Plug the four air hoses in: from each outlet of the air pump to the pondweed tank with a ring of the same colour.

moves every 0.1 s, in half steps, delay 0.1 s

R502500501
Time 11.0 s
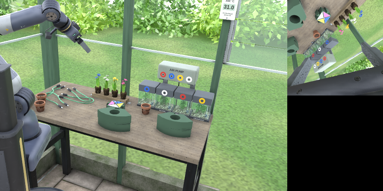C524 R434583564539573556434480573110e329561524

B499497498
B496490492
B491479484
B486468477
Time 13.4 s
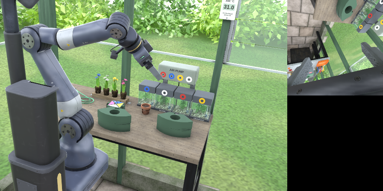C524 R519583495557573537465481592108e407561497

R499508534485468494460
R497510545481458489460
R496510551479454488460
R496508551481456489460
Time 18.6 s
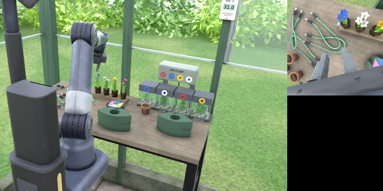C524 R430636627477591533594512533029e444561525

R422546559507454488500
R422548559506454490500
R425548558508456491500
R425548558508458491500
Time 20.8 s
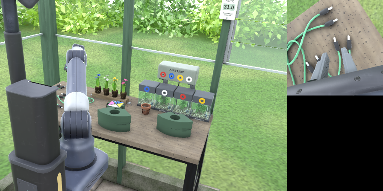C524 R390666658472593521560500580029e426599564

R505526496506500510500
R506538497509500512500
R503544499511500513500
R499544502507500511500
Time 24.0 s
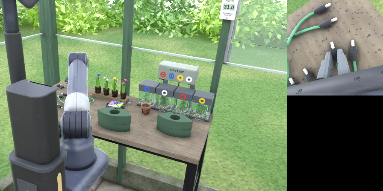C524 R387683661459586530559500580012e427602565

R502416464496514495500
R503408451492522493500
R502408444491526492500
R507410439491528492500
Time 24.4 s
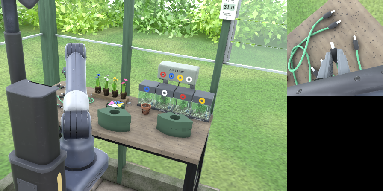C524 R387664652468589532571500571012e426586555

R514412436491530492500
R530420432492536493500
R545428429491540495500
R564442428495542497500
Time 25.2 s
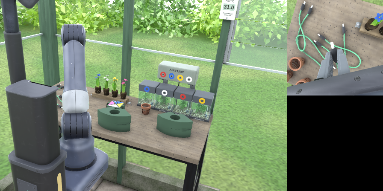C524 R411640624493593536598501519012e435561524

R598486439500544500500
R598486439498546499500
R597486440498546499500
R597486440498544499500
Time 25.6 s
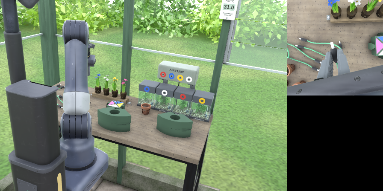C524 R432637611505593536599500485012e441555511

R597488440500544500500
R595488439500544500500
R596486438498546499500
R596486438498544499500
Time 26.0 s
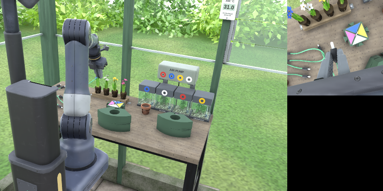C524 R452635598516593532588501453012e444553499

R596486438500544500500
R596486438500544500500
R596486438498546499500
R596486438498546499500
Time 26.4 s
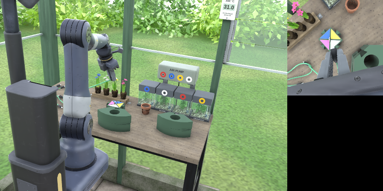C524 R473632585526593525568501427012e445552490

R587488441498540499500
R554492462498526499500
R519496488
hold
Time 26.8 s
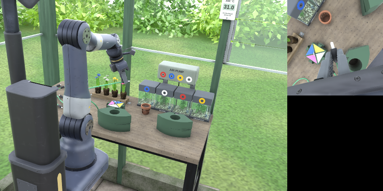C524 R485630577531593519552500415012e445552487

hold
R500500500
hold
R500502500
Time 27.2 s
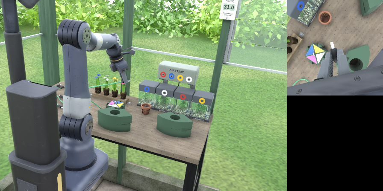C524 R485630577531593518552500415012e445552488

hold
R500502500
hold
hold
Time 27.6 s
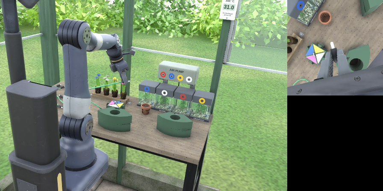C524 R485630577531593518552500415012e445552488

hold
hold
hold
R541494473502518501500
R579488446502538501500
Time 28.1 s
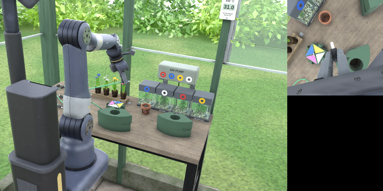C524 R488630575532593517548500412012e445552487

R592486436500544500500
R595486435498546499500
R592486436498546499500
R592486436498544499500
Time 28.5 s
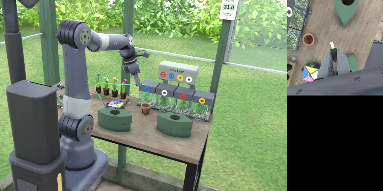C524 R508627562535594506516500401012e445552487

R595486435498544499500
R595488439500542500500
R597492443500534500500
R599496453499522497500
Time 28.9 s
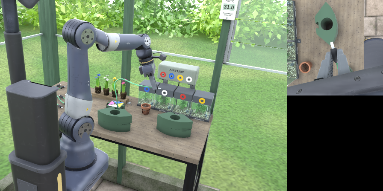C524 R528625549535594496487500401012e450552492

R600504470499502497500
R599512488498482499500
R588518507498466499500
R570522522501456498500
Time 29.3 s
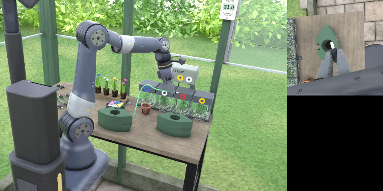C524 R549627546535594498496500400012e461554498

R556524530501454498500
R553526533501454498500
R549528535501452498500
R546528536500452500500
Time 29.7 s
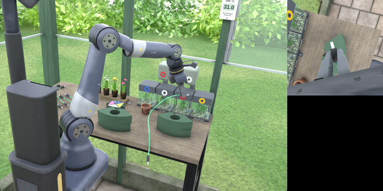C524 R561633553534593511531500405012e471558502

R544530539500452500500
R542530540501454498500
R539530541501454498500
R539528541500454500500
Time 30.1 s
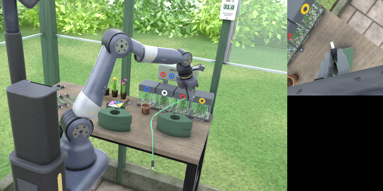C524 R570640561528593522562500421012e483563508

R539530541500454500500
R537530540501454498500
R537530540501452498500
R535532539500454500500
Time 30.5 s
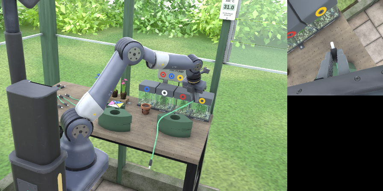C524 R579647570518593531585501447012e495573513

R532534541500462500500
R527534541501472498500
R519530534501484498500
R511524525
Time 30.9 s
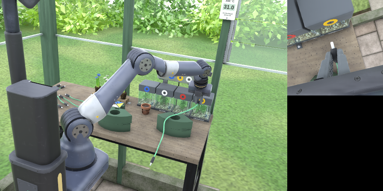C524 R585655579511593534594501467012e505584519

R503512511
R499502502500500500500
hold
hold
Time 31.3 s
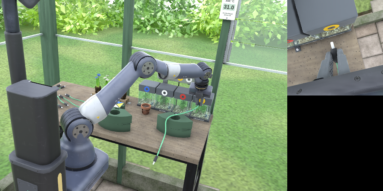C524 R585656581511593534595501468012e506586520

R498498499
hold
hold
R497496498
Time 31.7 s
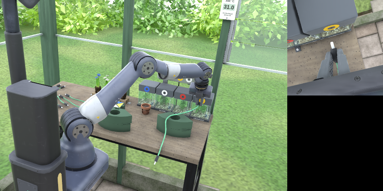C524 R585656581511593534595501467012e506586520

hold
hold
hold
hold
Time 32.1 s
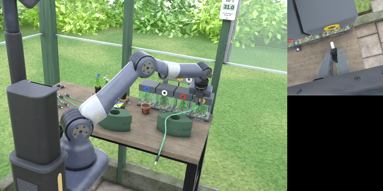C524 R585656581511593534595501467012e506585520

hold
R505500507498500499500
R513502517496502500500
R516504521
R514502520
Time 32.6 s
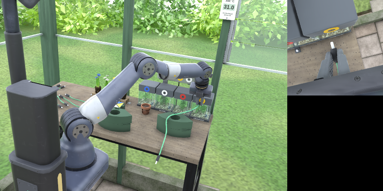C524 R587656583511594532594500467012e508590522

R509500517
R504498516
R504498514
R503496511
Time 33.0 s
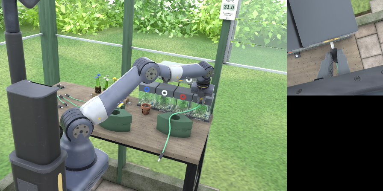C524 R589657587511594532594500467012e510594525

R500498507
hold
hold
hold
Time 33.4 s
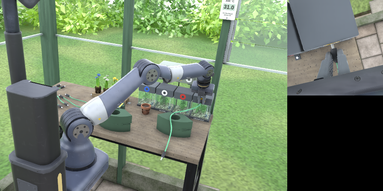C524 R590657588512594532594500466012e511595525

hold
hold
hold
hold
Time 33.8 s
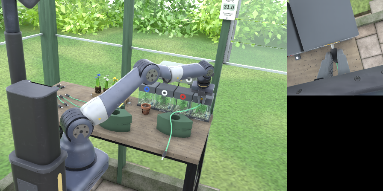C524 R590657588512594532594500466012e511595525

hold
hold
hold
R500498512
R505498519503500499500
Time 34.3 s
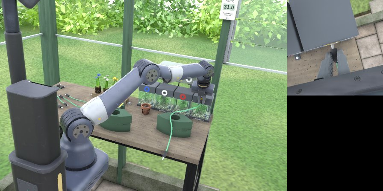C524 R590657588512594532594500466012e511596526

R507498525
R506498526505500499500
R509498533
R510498536507500495500
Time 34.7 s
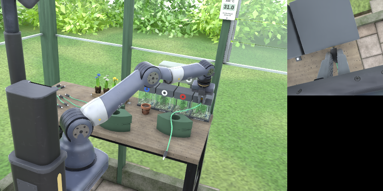C524 R590657589511595531594501466012e513600528

hold
R507498527
hold
hold
R505498519
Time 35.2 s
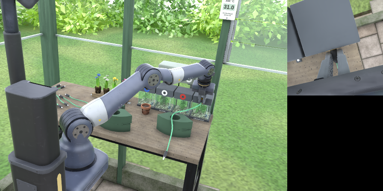C524 R591657590511594531594500466012e513601528

R500498512505500496500
R498498503504500498500
R497498498501498498500
R495498497
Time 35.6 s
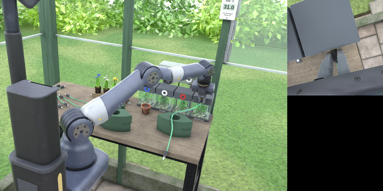C524 R591657590512594532594499466012e512598527

hold
hold
R494498499501500503517
hold
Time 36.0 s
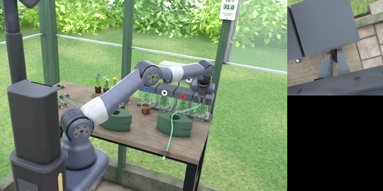C524 R591657590512594532594499466016e511597527

hold
hold
R499494497
R495480493
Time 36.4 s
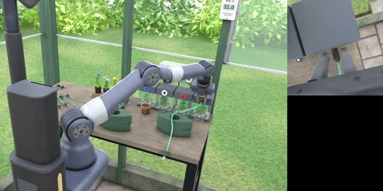C524 R590657590511594532594500466029e512597527

R485466487500498500500
R455464490500490500500
R423472497501484498500
R399486507501480498500
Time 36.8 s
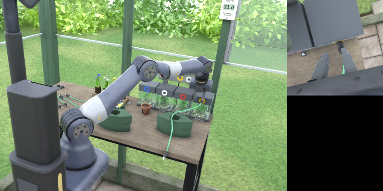C524 R582650589510594533596500472029e505586524

R388496510500478500500
R387504511500476500500
R386504513500476500500
R388504514502476501500
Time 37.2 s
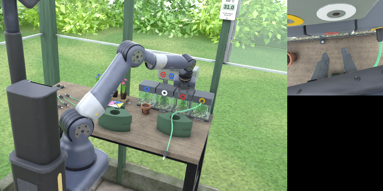C524 R558651591505594535599499489029e490573521

R387504516502476501500
R388504519499478502500
R388504523499478502500
R388506526502478501500
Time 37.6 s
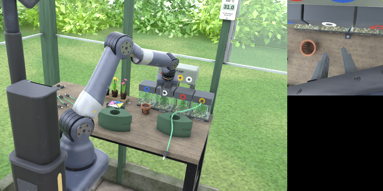C524 R533652596498594535600499506029e478565519

R390506527502480501500
R392504530502480501500
R393504533502480501500
R393506533502480501500
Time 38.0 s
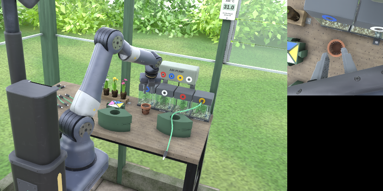C524 R510653602493593536598499521029e469562519

R393504533502482501500
R392504535499482502500
R394504536499482502500
R392506535502480501500
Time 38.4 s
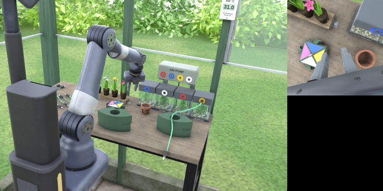C524 R487654610488593534594500534029e461561521

R393506533502480501500
R394504531502482501500
R396506532502482501500
R394508531501480503500
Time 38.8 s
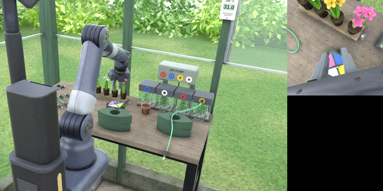C524 R463656617483593533588499548029e455562525

R397510531502482504500
R400512530503482502500
R401514528503480502500
R401518528502480504500
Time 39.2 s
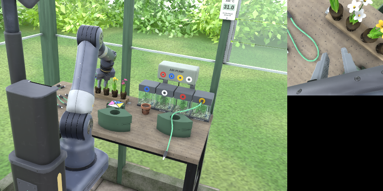C524 R441659624477592531580500560029e448564531

R403520528502482504500
R404522526503482502500
R405522524505482503500
R406524522504482505500
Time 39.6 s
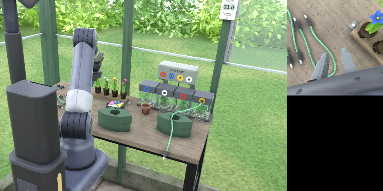C524 R420664630471591530571500570029e441569539

R409524522502482504500
R411524523502482504500
R417522519502484504500
R435518516502488504500
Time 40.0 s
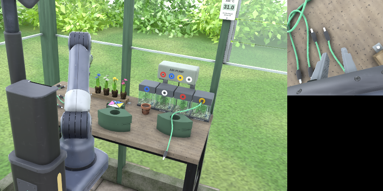C524 R400670635466590527561500579029e434576546

R460508509502492504500
R480502502
hold
R501498498
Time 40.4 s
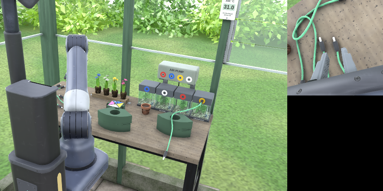C524 R394671636463589526559500581029e431578548

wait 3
R504498498
R505498499
hold
hold
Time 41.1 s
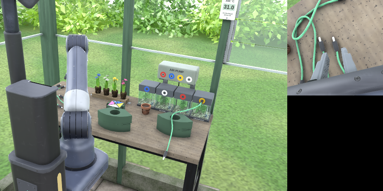C524 R395671636463589526559500581029e432578548

R502498497
hold
R500504500
R498518503503498502500
R493532508504498505500
R492542509504498505500
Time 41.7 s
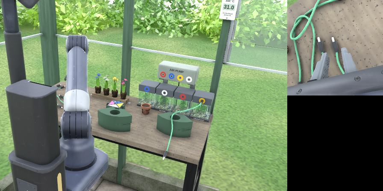C524 R394675637462588527558500581029e431580550

R490544510504498505500
R488538509
R488530509
R489524507
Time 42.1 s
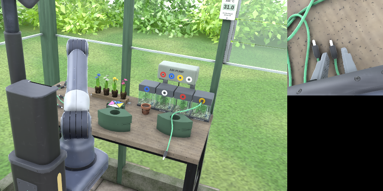C524 R391684640460587528557500582029e430585555

R494516503
R497504501
hold
hold
R498504499500500500471
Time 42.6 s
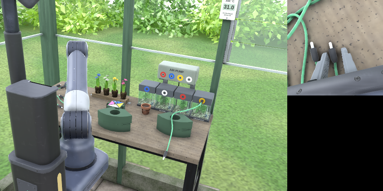C524 R391686640460587528557500582029e429587556

hold
hold
hold
hold
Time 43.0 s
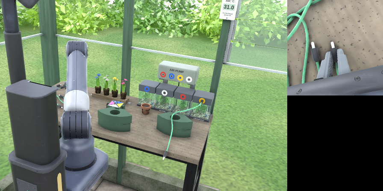C524 R390686640459587528557500582012e429587556

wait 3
R502492501
R502474501
R501444498502502501500
R500416496500506500500
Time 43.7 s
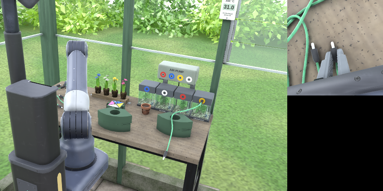C524 R390683641460587528557500582012e430584554

R501398494498510499500
R500390493498512499500
R501388491498514499500
R501388491499514497500
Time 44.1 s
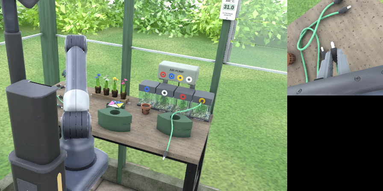C524 R390661640462587531564500577012e430575545

R503388490501514498500
R510386487500514500500
R522392482498514499500
R535398476498516499500
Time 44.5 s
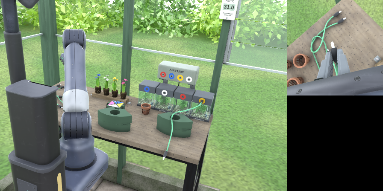C524 R391637638467588534571500570012e432568536

R547402470500518500500
R561412461500518500500
R572422456498518499500
R577432454498516499500
